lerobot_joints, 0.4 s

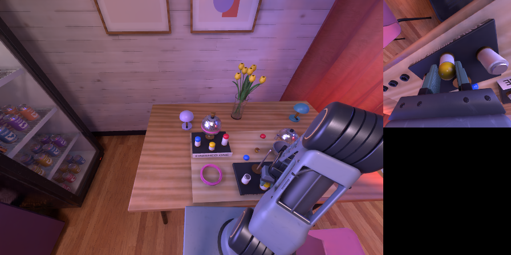R joints 39 23 136 0 21 -22, 300 -192 94, 0 0 -100, 28 96 0, 34. Torso joints 498. Base. Camera 20 168 776, 68 1 -73, 2 -100 0
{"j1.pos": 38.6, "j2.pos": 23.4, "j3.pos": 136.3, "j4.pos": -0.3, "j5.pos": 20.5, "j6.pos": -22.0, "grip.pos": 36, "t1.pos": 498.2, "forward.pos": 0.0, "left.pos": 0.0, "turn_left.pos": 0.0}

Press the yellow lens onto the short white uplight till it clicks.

{"j1.pos": 38.6, "j2.pos": 26.5, "j3.pos": 135.7, "j4.pos": -0.4, "j5.pos": 18.0, "j6.pos": -21.8, "grip.pos": 1, "t1.pos": 497.7, "forward.pos": 0.0, "left.pos": 0.0, "turn_left.pos": 0.0}
